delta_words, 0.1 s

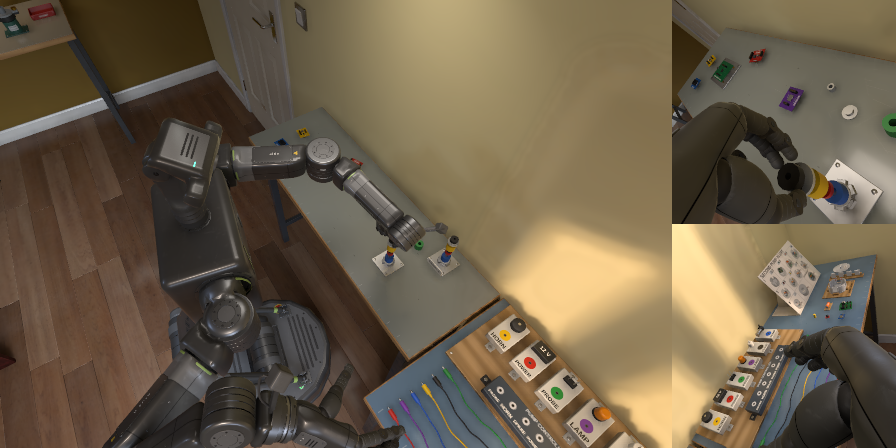R 51 642 94, 65 54 54, 62 4 -78, 96, tips 15 -12 123, 21 106 124, 4 106 125, -13 107 122, -28 104 102. L 168 956 593, -1 100 0, 13 0 -99, 27, tips 15 -26 125, 24 -68 126, 6 -69 125, -10 -40 66, -21 -39 60. Base. Camera 1962, -1 83 56, 100 1 0

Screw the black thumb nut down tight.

R right 0 tipaway 0 L right 1 up 1 near 1 ccw 18 close 1i500501500r500500500l501500500 B500500500
